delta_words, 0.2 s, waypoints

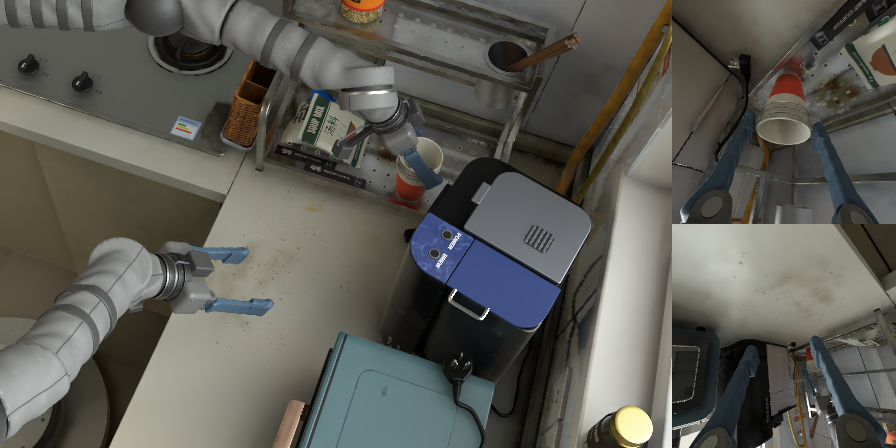R -15 1201 608, 69 65 32, -43 0 90, 82. L 268 1184 853, 50 85 14, -27 0 96, 88. Camera 1312, 9 85 51, 99 -10 0

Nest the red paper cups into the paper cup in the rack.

L left 11 up 16 near 4
